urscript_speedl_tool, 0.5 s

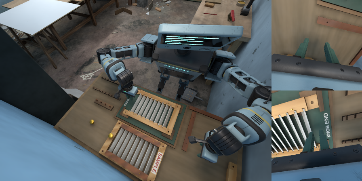R -80 699 407, 3 100 -2, -89 4 46, 16. L 279 669 85, 0 100 0, 47 0 88, 45. Base. Camera 1675, -5 83 55, 100 6 0

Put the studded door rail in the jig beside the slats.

speedl(in_tool([0.000, -0.001, -0.005, -0.05, 0.00, 0.00]), a=5) # right
rq_move(218) # right
speedl(in_tool([0.000, 0.000, 0.000, 0.00, 0.00, 0.00]), a=5) # left
rq_move(150) # left
set_base([0.000, 0.000, 0.000])
